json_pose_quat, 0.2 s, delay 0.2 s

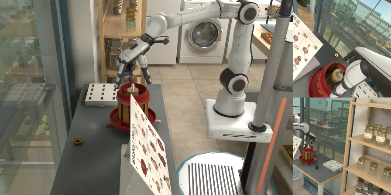R 558 230 239, -3 10 -99, 88 47 2, 94, tips 22 -13 176, 21 142 178, 9 62 105, -14 57 94, -30 56 85. Base. Camera 388 1469 870, 7 -87 -49, -99 -10 2
{"arm": {"position": [0.558, 0.230, 0.239], "rotation": [0.038, -0.513, -0.857, -0.036], "gripper": 0.094, "thumb": [0.022, -0.013, 0.176], "index": [0.021, 0.142, 0.178], "middle": [0.009, 0.062, 0.105], "ring": [-0.014, 0.057, 0.094], "little": [-0.030, 0.056, 0.085]}, "base": [0.000, 0.000, 0.000]}

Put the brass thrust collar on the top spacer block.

{"arm": {"position": [0.561, 0.279, 0.246], "rotation": [0.036, -0.514, -0.857, -0.031], "gripper": 0.072, "thumb": [0.022, 0.000, 0.177], "index": [0.022, 0.122, 0.178], "middle": [0.009, 0.062, 0.104], "little": [-0.030, 0.056, 0.084]}}
